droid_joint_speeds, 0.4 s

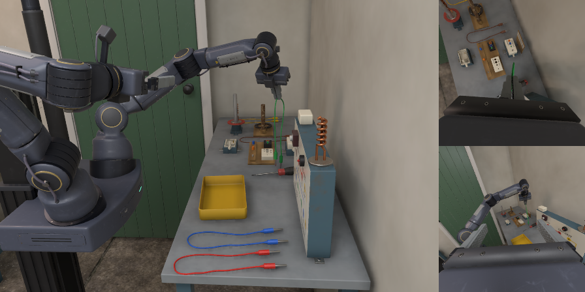R joints -7 -17 -28 109 56 87 86, 329 -204 486, 32 94 -13, 94 -33 -12, 110. L joints 20 53 62 52 86 -99 82, 647 343 304, 21 46 -86, 91 -42 0, 2. Torso joints 542. Base. Camera 573 -1003 625, -11 93 -36, 99 9 -5

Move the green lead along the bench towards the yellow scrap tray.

[0.00, 0.00, -0.01, 0.01, 0.00, 0.00, -0.01, 0.00, 0.61, -0.17, 0.21, 1.10, 0.11, 0.14, 0.61, 1.00, 0.003, 0.000, 0.000, 0.000]
